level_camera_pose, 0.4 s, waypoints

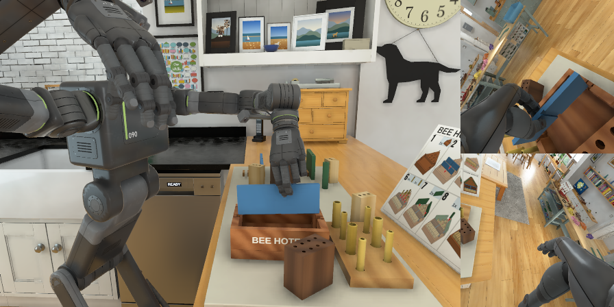R -119 39 397, 0 100 0, 77 0 -64, 96, tips 15 -12 123, 21 106 124, 4 106 125, -13 107 122, -28 104 102. L 123 249 683, 19 98 5, 25 -10 96, 3, tips 16 -36 125, 19 -56 125, 5 -53 123, -10 -40 66, -22 -39 60. Base. Camera 404, -1 23 97, 100 2 0
R470510349500600500577500436096t500500500i500500500m500500500r500500500l500500500 L531562421519598505525490596003t500500500i500500500m500500500r500500500l500500500 B500500500

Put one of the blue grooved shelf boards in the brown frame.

L531564421519598505526490596000t499464482i500513495m499517489r500499500
